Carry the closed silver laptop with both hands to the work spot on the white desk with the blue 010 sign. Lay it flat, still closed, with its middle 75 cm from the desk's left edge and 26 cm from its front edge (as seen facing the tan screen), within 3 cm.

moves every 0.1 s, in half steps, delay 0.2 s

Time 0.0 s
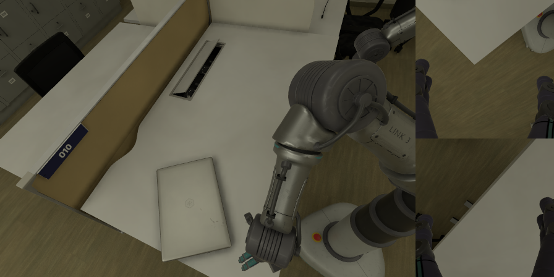C555 R582639376500600500406500465083t500450596i508549597m492549597e629566368 L506634267500600500594500535083t500550596i508451597m492451597e528554303

hold
R493486499493508503500 L492490506500498509500
R479464497482520508500 L479478516498496525500
R467442496472532515500 L467466529501494539500
R460426494461540520500 L455458536504494547500e546458499
R458418495456546523500 L450454539509496547500e540470506
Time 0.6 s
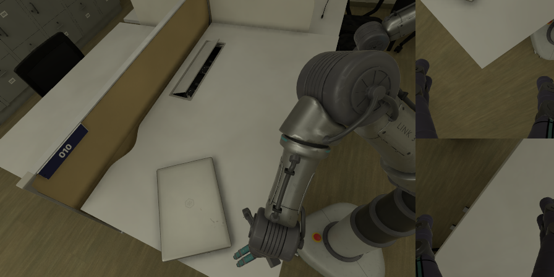C555 R579634376495600491404493474083t500450596i508549597m492549597e630566369 L502631270488599499592512537083t500550596i508451597m492451597e530552304

R456418496455548521500 L448456540511496543500e528482513
R458422495455548521500 L448460540517498536500e515490508
R462424494456548523500 L446466541522500529500e503498507
R466426494456548523500 L443470540526500523500e495504498
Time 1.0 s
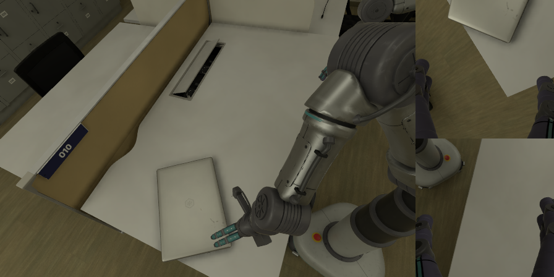C555 R571619374476592469403477508083t500450596i508549597m492549597e633567372 L493622277459591504584536541083t500550596i508451597m492451597e538545305

R468428493456546523500 L442472536531500519500e487508491
R469432490457546522500 L441474534536500512500e478514490
R470436488457548522500 L441480534540500506500e472518482
R472438487456548523500 L439484535543498498500
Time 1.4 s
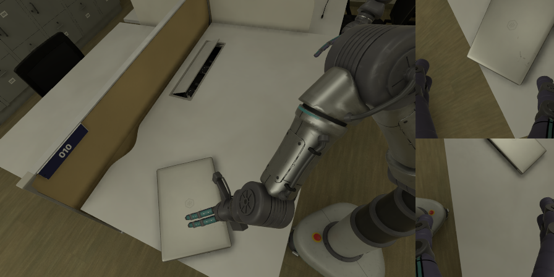C555 R562600373444569454421472554083t500450596i508549597m492549597e637567373 L479615287442579523576541551083t500550596i508451597m492451597e537546305

R473440484456548523500 L438488533549494491500
R477448484460542519500 L447490529545494488500
R484462485469532514500 L460494523537494489500
R491476491483518510500 L475498514523496492500
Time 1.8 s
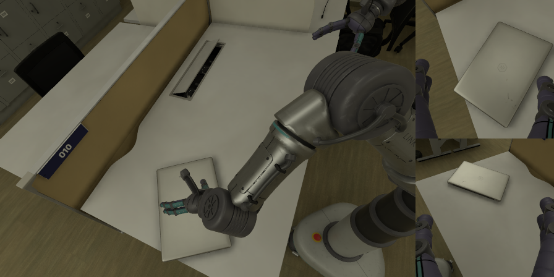C555 R556588370421546459446482582083t500450596i508549597m492549597e643564374 L467611294443570543575523562083t500550596i508451597m492451597e531550299

hold
R500498500498502501500
R500500500
hold
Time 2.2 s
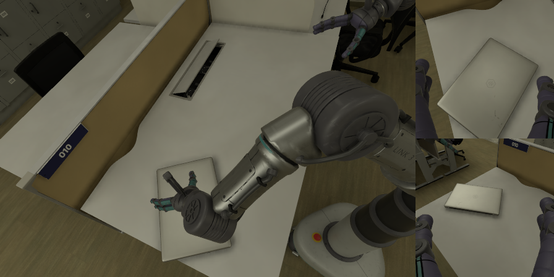C555 R553583368413534466461492592083t500450596i508549597m492549597e645563374 L461611297446565554574506567083t500550596i508451597m492451597e527554295

R500502500 L500502500
R500510500e501510502 L500508500e499510503
R502518499e500520500 L500518500e499520503
R502526499e500528500 L500526500e501528502
R500534500e500536500 L502534499e500536500
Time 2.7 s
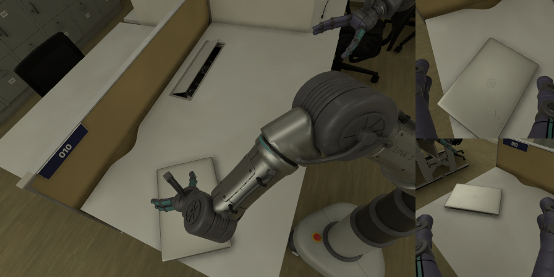C555 R553584368412534466461492592083t500450596i508549597m492549597e645564374 L461612297446565554574507567083t500550596i508451597m492451597e527554295

R500544500e498542501 L502544499e499542498
R500552500e499548503 L500552500e496546497
R500548500e501546502 L500548500e497544499
R500544500e501544502 L500544500e499542498
